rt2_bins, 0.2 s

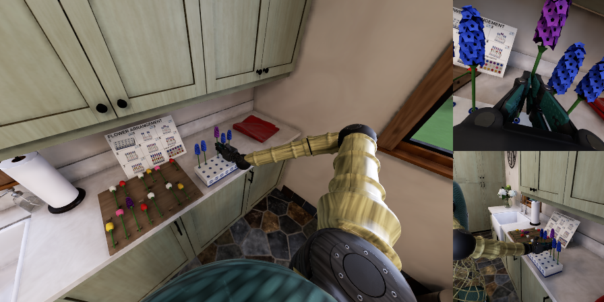R 806 -411 165, 98 13 -13, 13 -99 0, 5. Base. Camera 123 -46 770, 65 -41 -64, -53 -85 0

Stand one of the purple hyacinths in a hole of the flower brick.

0 127 128 120 128 128 128 255 128 128 128
